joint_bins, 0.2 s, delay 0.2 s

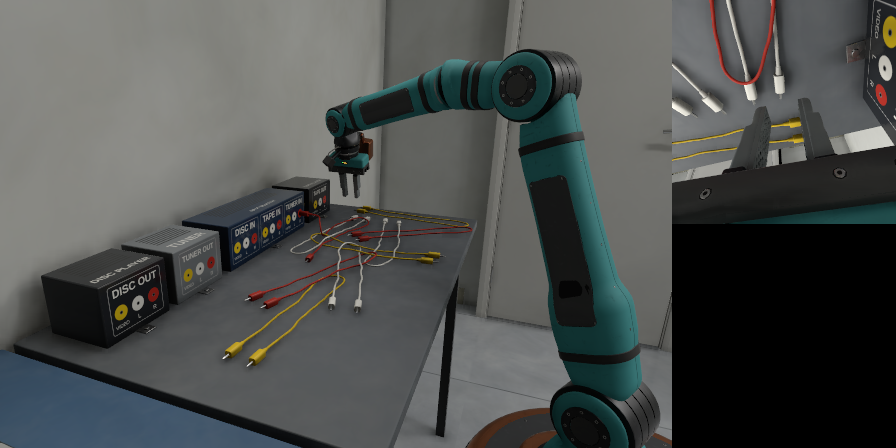R joints 38 16 88 -14 69 68, 643 -520 889, -4 -25 -97, 98 -20 1, 28. Camera 361 769 1198, 24 -93 -29, -97 -25 1

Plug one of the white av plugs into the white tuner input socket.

128 128 130 128 126 129 64
